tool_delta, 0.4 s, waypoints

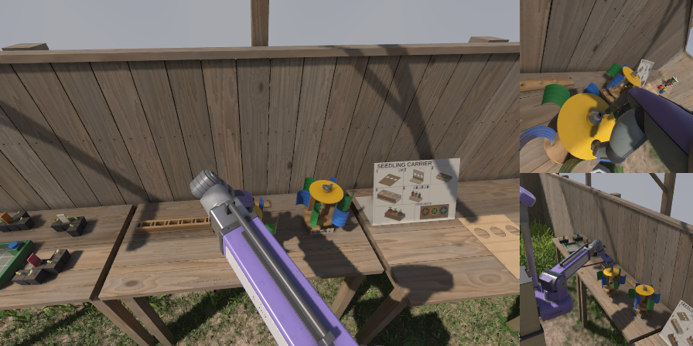R -66 613 531, -1 100 0, 81 1 58, 30, tips 15 15 122, 16 85 123, 7 36 87, -9 32 78, -18 32 70. Base. Camera 875, 0 63 78, 100 0 0

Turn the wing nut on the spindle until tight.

R502471500499500500499t500500500i498496500m500500500r501499498l500500500 B500500500
